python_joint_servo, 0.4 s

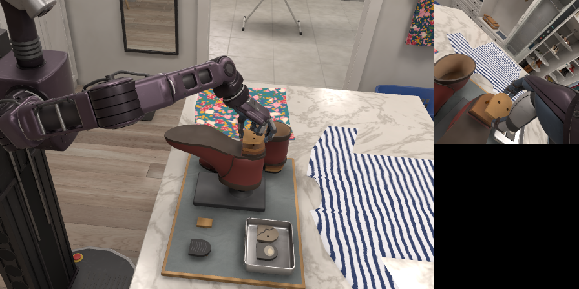R joints 118 18 -113 80 -95 63 -115, 612 -22 1136, 0 0 -100, 100 -1 0, 48, tips 14 8 105, 20 69 105, 5 69 105, -8 36 47, -18 35 43. Torso joints 694. Base. Camera 585 -879 1752, -6 79 -61, 99 11 4
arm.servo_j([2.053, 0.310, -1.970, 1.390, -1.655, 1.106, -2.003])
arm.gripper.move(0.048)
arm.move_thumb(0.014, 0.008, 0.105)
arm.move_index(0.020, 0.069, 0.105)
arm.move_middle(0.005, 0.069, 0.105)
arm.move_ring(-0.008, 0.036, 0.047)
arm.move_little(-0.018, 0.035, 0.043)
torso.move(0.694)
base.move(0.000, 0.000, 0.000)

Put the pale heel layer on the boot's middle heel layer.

arm.servo_j([2.032, 0.272, -1.972, 1.373, -1.671, 1.099, -1.973])
arm.gripper.move(0.033)
arm.move_thumb(0.016, 0.036, 0.100)
arm.move_index(0.019, 0.056, 0.104)
arm.move_middle(0.005, 0.054, 0.102)
arm.move_ring(-0.008, 0.035, 0.047)
arm.move_little(-0.018, 0.034, 0.044)
